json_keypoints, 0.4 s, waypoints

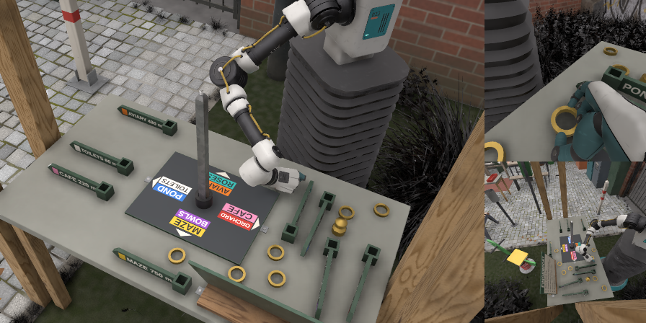R 205 -325 8, -49 28 -83, 49 87 0, 27, tips 16 18 107, 16 76 108, 7 45 63, -10 43 56, -22 42 51. Base. Camera 1068 -907 1187, -61 30 -73, 39 92 4
{"arm": {"points": [263.2, -357.8, 107.4, 193.1, -345.2, 7.9, 216.3, -303.9, 8.1], "thumb": [16.4, 18.2, 106.9], "index": [16.3, 76.3, 107.6], "middle": [6.5, 44.9, 62.7], "ring": [-10.4, 42.6, 56.1], "little": [-21.9, 42.1, 50.7]}, "base": [0.0, 0.0, 0.000]}

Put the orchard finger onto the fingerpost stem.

{"arm": {"points": [263.3, -356.8, 89.6, 197.1, -338.4, -10.1, 212.8, -310.3, -10.2], "thumb": [17.0, 28.1, 104.3], "index": [18.2, 65.9, 104.5], "middle": [6.5, 44.9, 62.6], "ring": [-10.6, 42.8, 56.0], "little": [-21.3, 41.7, 50.9]}, "base": [-0.1, 0.1, 0.000]}
